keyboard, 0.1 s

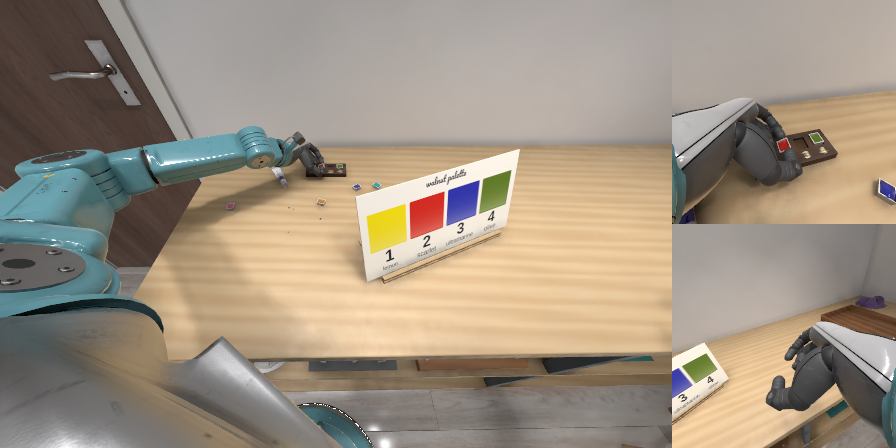R 549 152 84, -54 68 50, 68 0 73, 18, tips 16 24 107, 17 70 108, 6 44 74. L -36 389 556, 68 73 5, 6 1 -100, 10, tips 19 -28 107, 19 -63 107, 7 -43 68. Base. Head 34 49. Camera 1198, 0 75 66, 100 0 0

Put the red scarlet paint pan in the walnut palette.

L> r2 z3
